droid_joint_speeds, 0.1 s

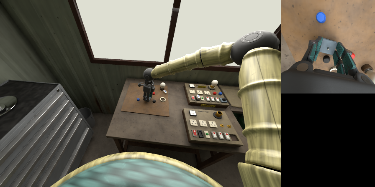R joints 110 13 50 96 109 55 0, 733 57 47, 1 1 -100, 94 -34 0, 44. Torso joints 640. Base. Camera 130 14 691, 70 12 -71, 17 -99 0

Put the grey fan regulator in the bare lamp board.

[0.12, 0.05, 0.06, 0.08, 0.06, 0.08, 0.00, 0.71, 0.001, 0.000, 0.000, 0.00]
